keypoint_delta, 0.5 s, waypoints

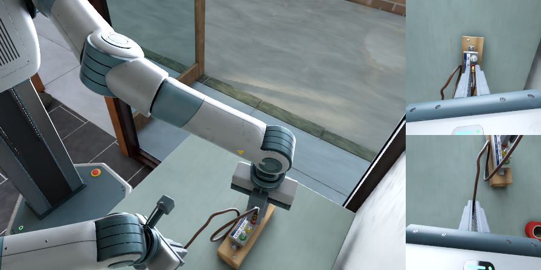R -51 709 277, 31 91 28, 67 0 -74, 6. L 131 687 354, 0 100 0, 91 0 -41, 12. Camera 1567, 0 74 67, 100 -1 0

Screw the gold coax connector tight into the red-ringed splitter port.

R500500500504500496496500505 L500500500475500494526500507
